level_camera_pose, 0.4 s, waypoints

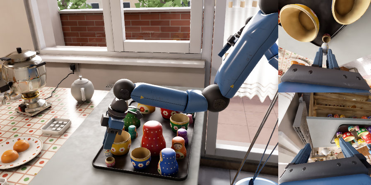R 439 447 1369, -61 79 0, 1 0 -100, 94. L -147 570 790, -35 94 -7, 20 0 -98, 17. Base. Camera 676, -2 42 91, 100 5 0
R610612592439579500501500400094 L463642447465594493520500402017 B500500500

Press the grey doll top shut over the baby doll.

R610612592440580500500500400094 L464644447466594491525500403000
